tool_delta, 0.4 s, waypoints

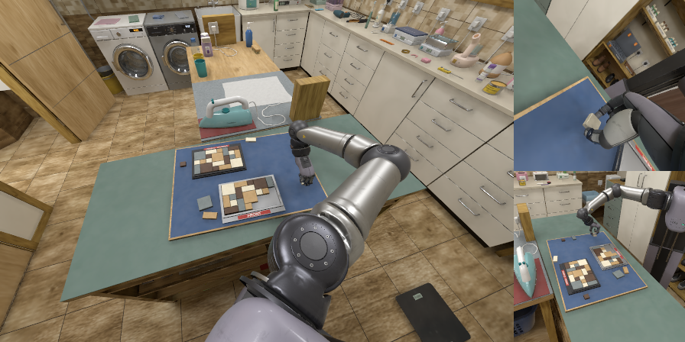R 185 586 407, 0 100 0, 31 0 -95, 11, tips 13 23 104, 13 56 104, 6 37 54, -8 34 49. Base. Head -57 52. Camera 636, 0 79 61, 100 0 0

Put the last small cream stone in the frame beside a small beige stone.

R379505494499500510489t500509498i501491498m500501498r500501499 B500500500
